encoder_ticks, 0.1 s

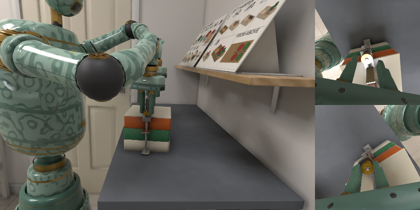R joints 85 38 -70 117 136 -134 -115, 421 -149 167, 0 0 -100, -87 49 0, 25. L joints 130 16 -119 101 142 -80 150, 448 56 192, 0 -1 -100, 83 -55 0, 41. Torso joints 324. Base. Camera 414 -803 335, 6 97 -22, 100 -6 4
3020,2484,1257,3375,3599,528,738,25,3526,2235,691,3199,3663,1139,3755,41,324,0,0,2048

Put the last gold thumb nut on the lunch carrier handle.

3020,2490,1255,3378,3601,525,737,0,3526,2233,691,3198,3663,1139,3756,41,324,0,0,2048
